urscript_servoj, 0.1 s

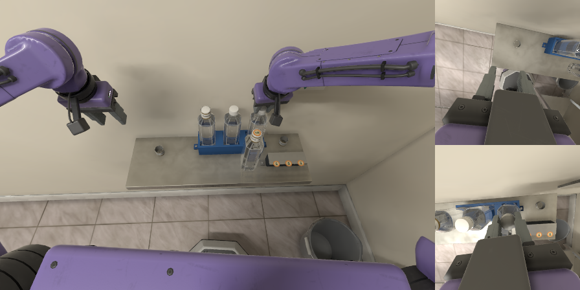R joints 132 25 41 104 -59 -53 68, 555 -117 230, 33 6 -94, 18 -98 0, 29. L joints 118 78 77 127 -51 -110 89, 432 295 302, 21 2 -98, 9 -100 0, 44. Torso joints 784. Base. Head 3 59. Camera 118 3 705, 52 3 -85, 5 -100 0
servoj([2.3012, 0.4296, 0.7158, 1.8163, -1.0313, -0.9258, 1.1788]) # right
rq_move(177) # right
servoj([2.0518, 1.3592, 1.3410, 2.2158, -0.8910, -1.9218, 1.5559]) # left
rq_move(134) # left
set_torso([0.784])
set_base([0.000, 0.000, 0.0000])
set_head([0.0507, 1.0212])

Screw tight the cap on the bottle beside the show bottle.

servoj([2.3756, 0.1579, 0.5986, 1.7216, -0.8293, -1.0068, 1.8310]) # right
rq_move(255) # right
servoj([2.0510, 1.3570, 1.3408, 2.2127, -0.8911, -1.9203, 1.5541]) # left
set_base([0.000, 0.000, 0.0003])
set_head([0.0492, 1.0209])
